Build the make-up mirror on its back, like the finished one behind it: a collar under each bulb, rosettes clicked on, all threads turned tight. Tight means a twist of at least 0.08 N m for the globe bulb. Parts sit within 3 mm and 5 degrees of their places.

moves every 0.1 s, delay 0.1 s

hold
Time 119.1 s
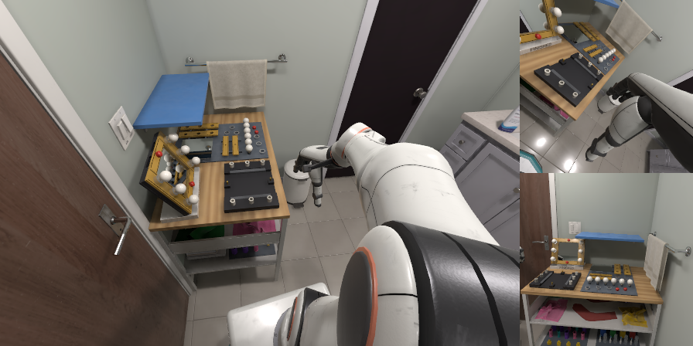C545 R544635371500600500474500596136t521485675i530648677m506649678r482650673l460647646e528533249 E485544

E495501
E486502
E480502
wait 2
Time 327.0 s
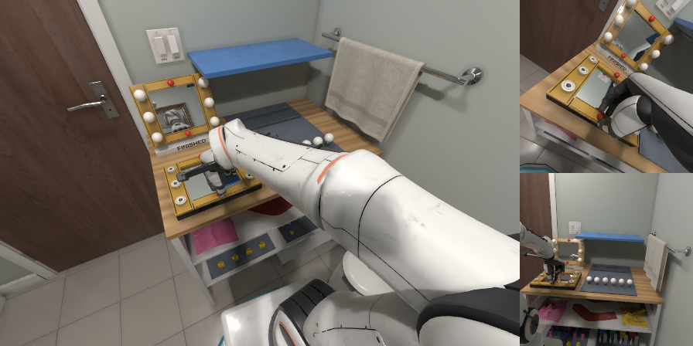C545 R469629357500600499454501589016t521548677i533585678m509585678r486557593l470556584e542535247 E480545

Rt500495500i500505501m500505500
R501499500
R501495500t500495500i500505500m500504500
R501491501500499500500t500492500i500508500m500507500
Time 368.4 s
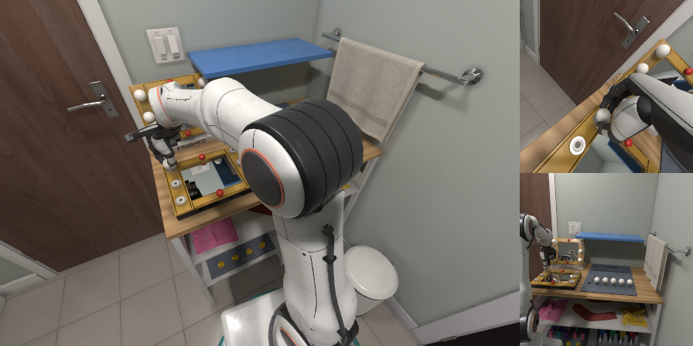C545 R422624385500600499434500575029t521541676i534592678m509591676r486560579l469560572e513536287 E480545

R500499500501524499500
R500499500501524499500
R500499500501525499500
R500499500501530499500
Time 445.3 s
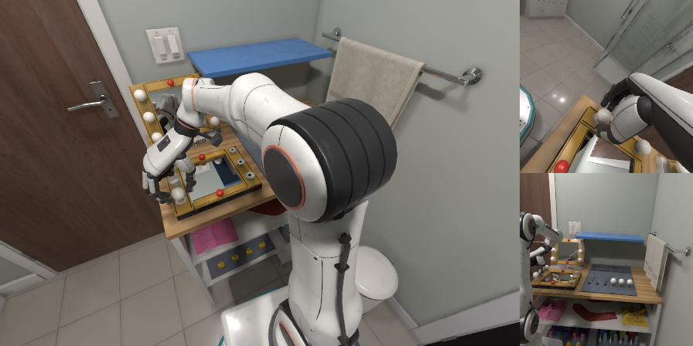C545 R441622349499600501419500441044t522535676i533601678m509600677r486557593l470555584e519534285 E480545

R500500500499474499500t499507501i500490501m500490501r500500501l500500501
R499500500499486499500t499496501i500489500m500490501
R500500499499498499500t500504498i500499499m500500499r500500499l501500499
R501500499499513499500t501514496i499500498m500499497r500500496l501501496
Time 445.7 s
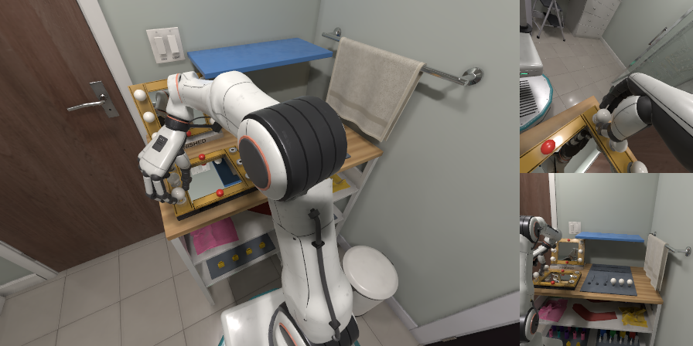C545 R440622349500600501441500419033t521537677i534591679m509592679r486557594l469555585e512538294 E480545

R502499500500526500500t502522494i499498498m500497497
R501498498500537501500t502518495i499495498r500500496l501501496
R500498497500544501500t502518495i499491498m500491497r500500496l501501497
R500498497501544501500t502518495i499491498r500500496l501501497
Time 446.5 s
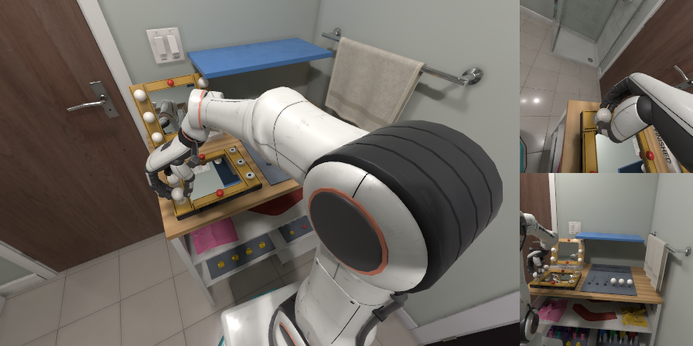C545 R440623349501600499400501509030t521542676i533592677m509593677r486558584l470558576e527532270 E480545

R499498498501525500500
R499498499501525500500m499493498r500502498l500501498
R499499499501524500500
R499499499501522501500
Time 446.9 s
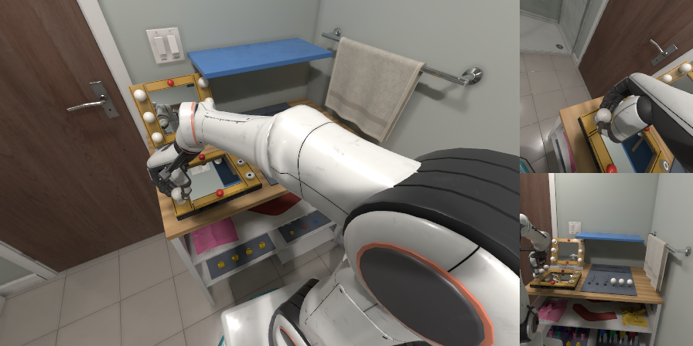C545 R440623349501600499414501550029t521541676i533592677m508593677r486560580l469559573e534532261 E480545

R499498499502521500500r499502499
R499499499501520500500
R499499500501520500500
R499499500501521500500
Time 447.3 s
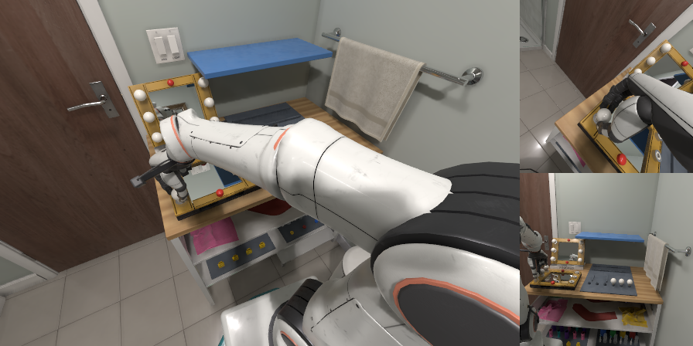C545 R440623349500600499433501575029t521542676i533592677m508593677r485561580l469560572e538532258 E480545

R499499500501522500500
R499499500501523500500
R499499500501524499500
R499499501500524499500
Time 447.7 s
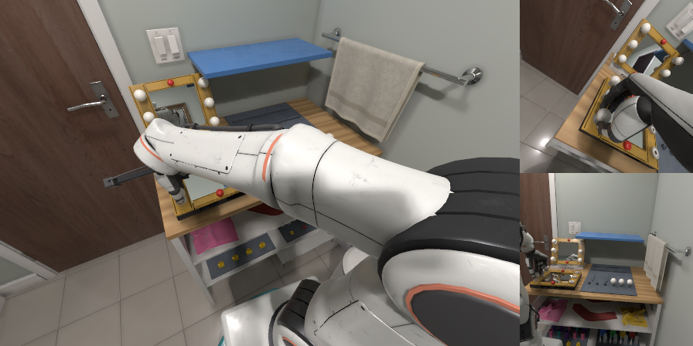C545 R440623349500600500463500593029t521542676i533592677m508593677r485561580l469560572e538532260 E480545

R499499501500531499500
R499498501501539499500
R499498502501544499500
R500498502500548499500
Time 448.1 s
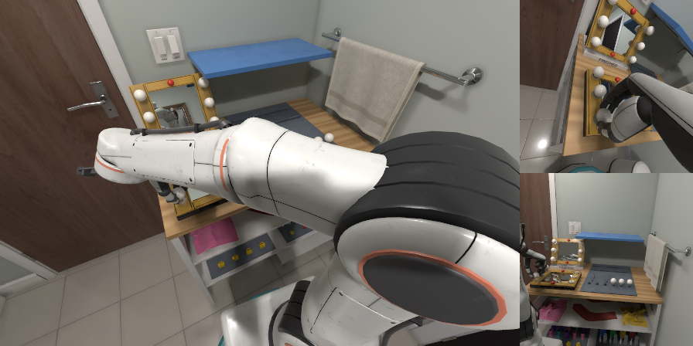C545 R440623349499600500509500600029t521542676i533592677m508593677r485561580l469560572e531532265 E480545

R500498502500551499500
R500498502500553499500
R501498502500550499500t501513497i499495499m500496499
R501498502500543499500t500503500i500499500m500499500
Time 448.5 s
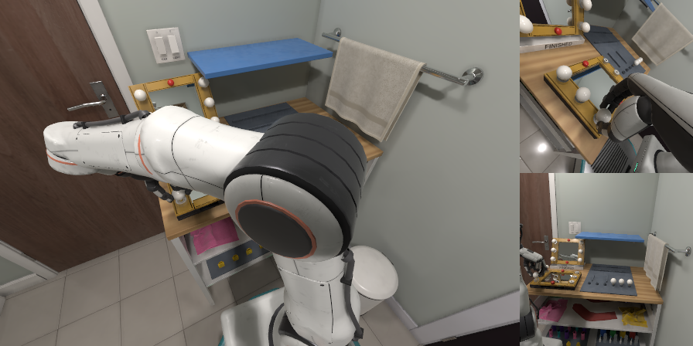C545 R440623349499600500581501558030t521541676i533592677m508593677r485561580l469560572e507536279 E480545

R501498502500532499500t500499500i500501500m500501500
R501499501499517499500t501499500i500502500m500501500
R501499501499505499500t501499500i500502500m500502500
Rt501499500i500503500m500502500
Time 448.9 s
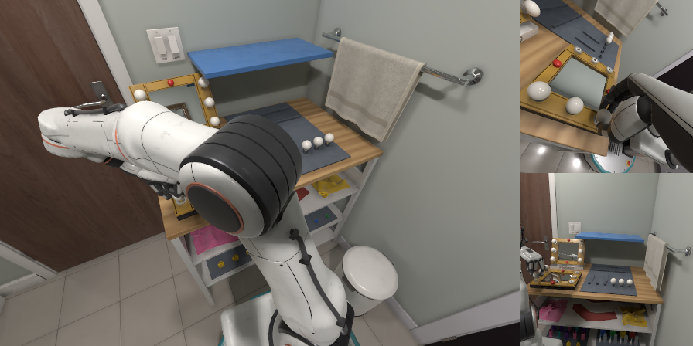C545 R440623349500600500595500531034t520538676i533593677m508594678r485561580l469560572e499539284 E480545

Rt501494500i500506500m500506500r500499502l500499502
Rt501492500r500500505l500500504
Rt501494500i500504501m501504500r500498505l501498505
Rt500498500i501502501m501502500r501495506l501497508
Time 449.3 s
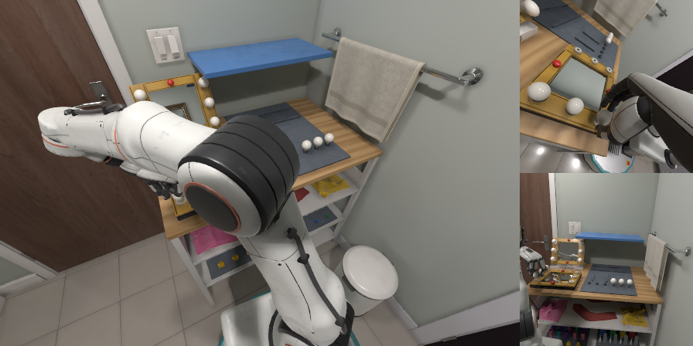C545 R440623349500600500595500531047t521532677i533599677m508600678r485561583l468559575e498539284 E480545

R501499499500497500500r501496506
R501499499500484500500i500501500r500498505l500500504
R501499500500470501500l501500502
R502498499500457501500r500500503l501500502
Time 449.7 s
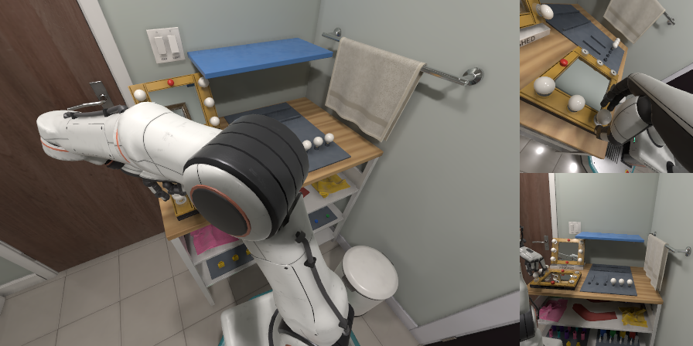C545 R440623349500600500588500547049t521531677i534601678m509601678r486556590l469556582e501538282 E480545

R502498499500450501500
R501498499500448501500r500501502l501499501
R501499499501448501500
R501499499501451501500r500501501
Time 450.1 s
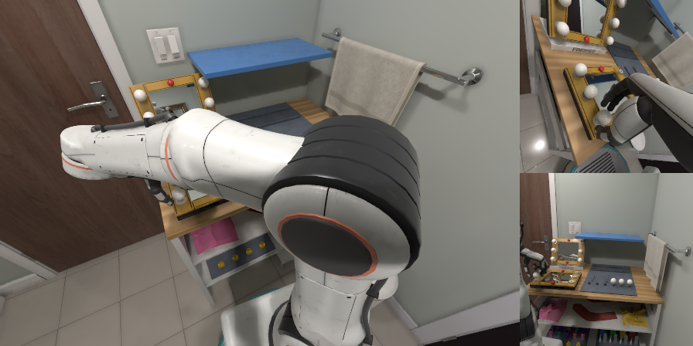C545 R440623349501600499533501594049t521531677i533602678m509601678r486557593l470556584e519533272 E480545

R501498499500453502500
R502498499500461502500
R502498499501471502500
R501499500501475502500
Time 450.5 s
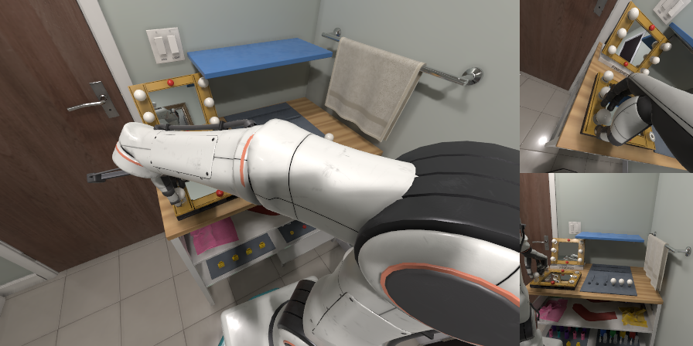C545 R440623349502600499470501595049t521531677i533602678m509601678r486557594l470555584e535532263 E480545

R501498501500476502500
R502499501500477502500
R502498500500479502500
R501499500500480501500
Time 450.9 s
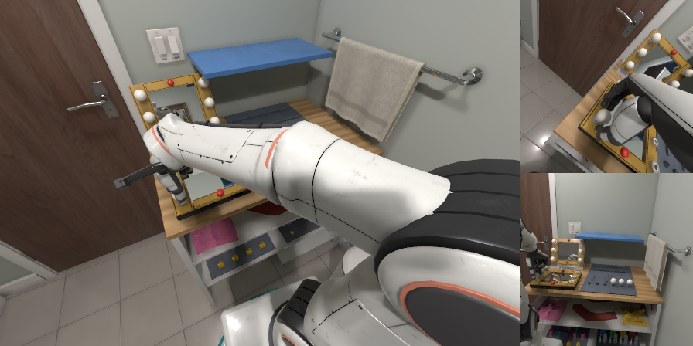C545 R440623349501600500438501578049t521531677i533602678m509601678r486557594l470555584e538532259 E480545

R501499501500480501500
R501499501500480501500
R501499501499479501500
R501499500499478501500
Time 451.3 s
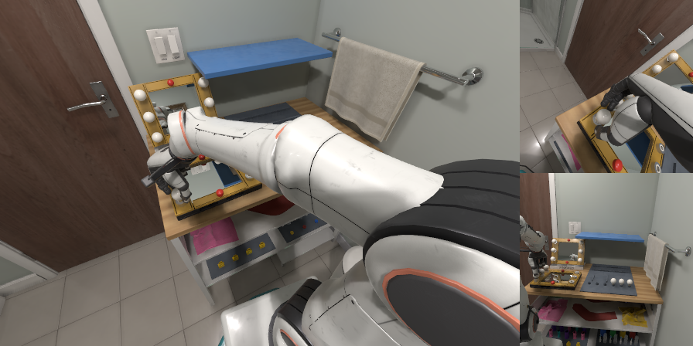C545 R440623349501600501417500555049t521531677i533602678m509601678r486557594l470555584e536532259 E480545

R501499500499476501500
R501499500499475501500
R501500500499476501500
R501500500499472500500
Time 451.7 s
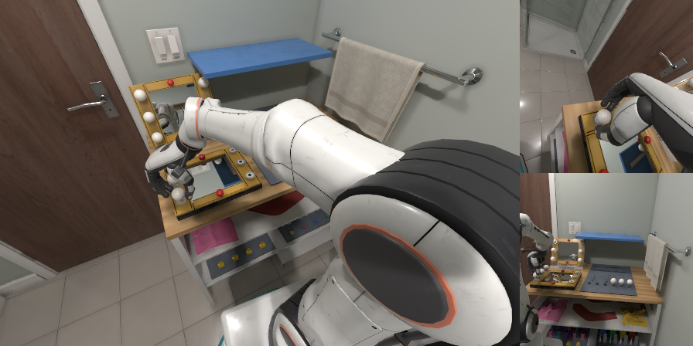C545 R440623349500600501402500522049t521531677i533602678m509601678r486557594l470555584e531532264 E480545

R501499501499467500500
R501500501499464500500t500502500i500498500m500499500
R501500500499460500500t500503500
R501500499498455500500t501509499i500495499m500496499r500500498l500501498
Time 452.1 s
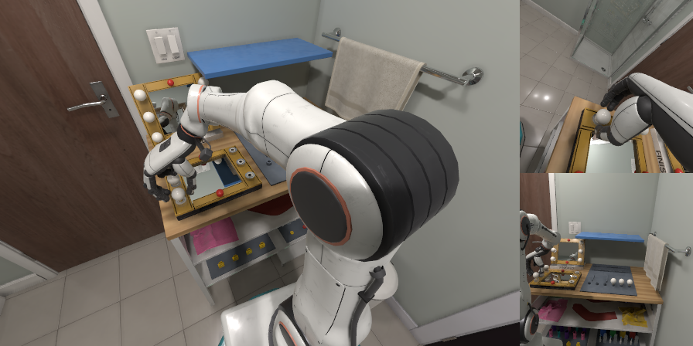C545 R440623349499600502407500463046t521532677i533600678m509601678r486557594l470555584e522533280 E480545

R501500500498457499500t500504500i500495500m500496500r499500500l500501500
R501500501498463499500t500507500i500491500m500491500l500500501
R501500500498474499500t499498500i500494500m500494501r500500501
Rt500506498i500499499m500499499r500500499l500500499
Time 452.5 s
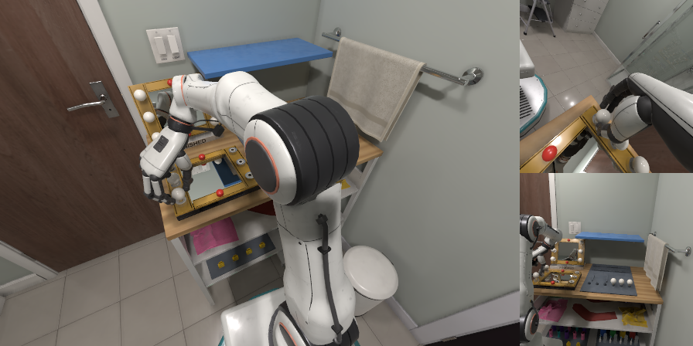C545 R440623349499600501440500420033t522538677i533592678m509592678r486557594l470556585e512538293 E480545

R501500499499505498500t501514496i499498498m500498498r500500496l501500496
R502500499500520499500t501518496i499495498m500496497r500500496
R501499498500532500500t501514497i499496499m500497499r500500496l501501496
R501498498500541500500t502514497i499495499m499497499r500500496l501501496
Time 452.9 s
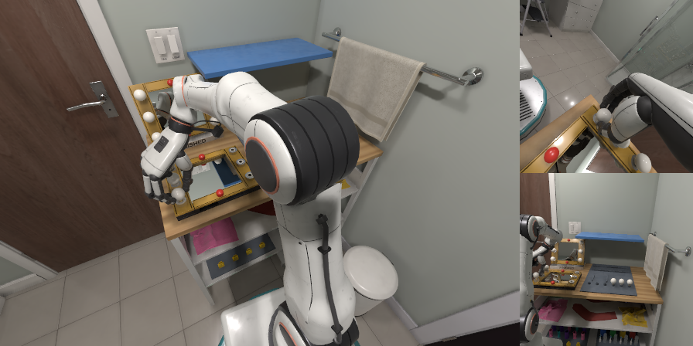C545 R440623349500600500427500432030t521541675i533592677m509592676r486557590l470556581e514537291 E480545

R500499498500545500500t503517495i499493498m499495498r500501496
R500499498501543501500r500501496l500501497
R500499498501540501500t503519495i499491498m500493498r500501496l500501497
R500498499501536501500r500501496l500501497
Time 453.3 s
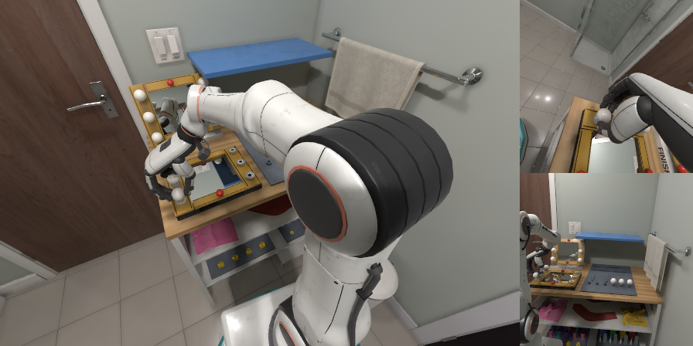C545 R440623349501600499401501489029t521542675i533592677m508592676r486558585l470557577e524533276 E480545

R500498499502530501500r500501497l500501497
R500499499502527500500m500494498r499501497
R500499499501525500500r499502498l500501498
R500499499501524500500
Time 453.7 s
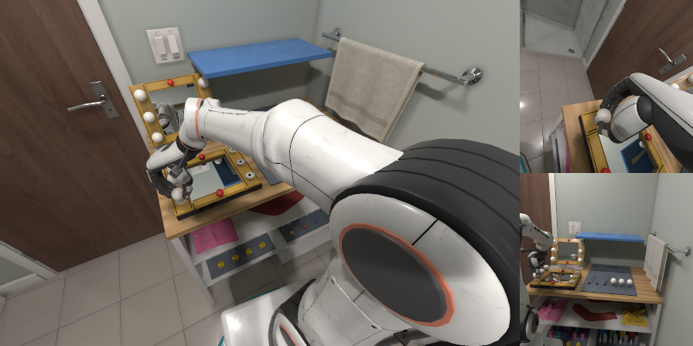C545 R440623349501600499407501538029t521541675i533592677m509591676r486559580l469559573e533532262 E480545

R500499499501523500500
R500499499501522500500r500502499
R500499500501521500500
R500499500501520500500
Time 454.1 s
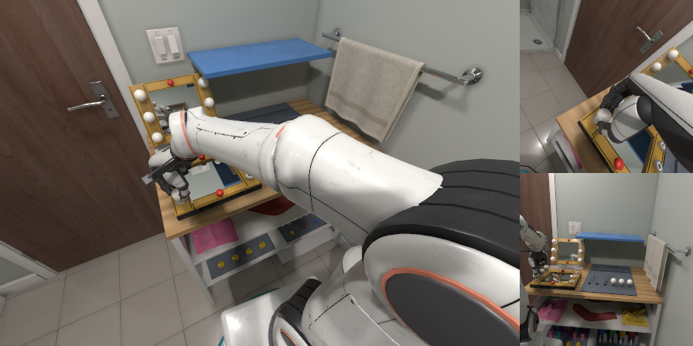C545 R440623349500600499423501564029t521542675i533592677m509592676r486561579l469559572e536532259 E480545

R500499500501520500500
R500499500501522499500
R500499500501523499500
R500499500501523499500
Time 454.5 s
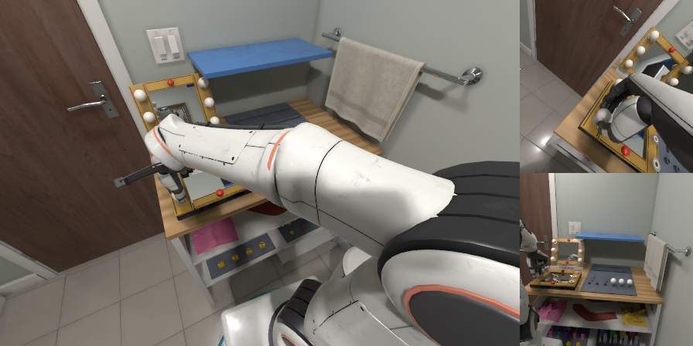C545 R440623349500600499447501585029t521542675i533592677m509592676r486561579l469559572e538532259 E480545

R500499500501523499500
R500499501500526499500
R500499501500534500500
R501499501501541499500
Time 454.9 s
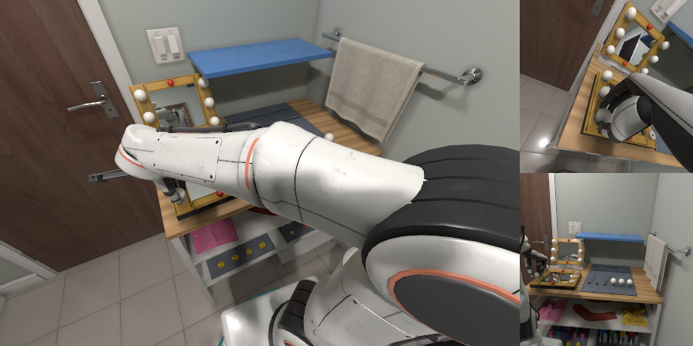C545 R440623349499600499491501600029t521542676i533592677m509592676r486561579l469559572e534532264 E480545

R501499501501546499500
R501499502500550499500
R501499502500552498500
R501499502500553498500t501519495i499492498m500495498
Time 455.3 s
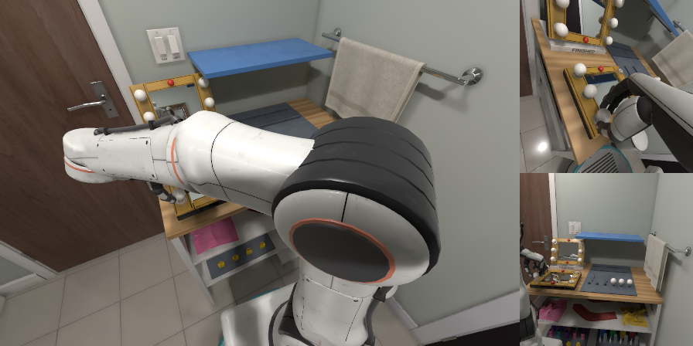C545 R440623349499600500552501586029t522541676i533592677m509591676r486561579l469559572e521532271 E480545

R502499501500548499500t500509498i500496499m500498499
R502499501499540499500t501500500i500501500m500501500
R502499501499526499500t501499500
R502499501500512499500t501499500i500502500m500502500
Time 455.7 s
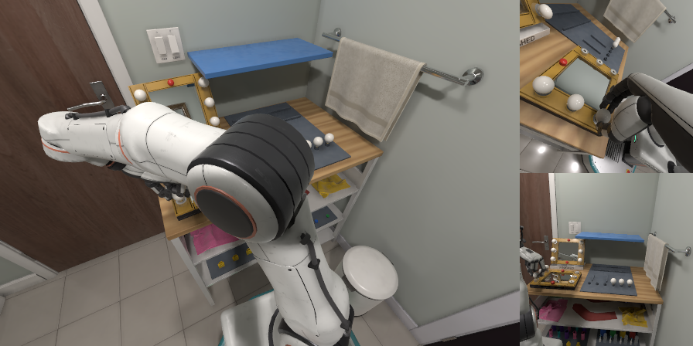C545 R440623349499600500593501537032t521539676i533592677m509592676r486561579l469559572e502538282 E480545

Rt501499500i500503500m500502500
Rt501498500i500504500m500504500
Rt500494500i500506501m500506501r500499502l500499502
Rt500493500i500505501m500506501r500497509l501497508
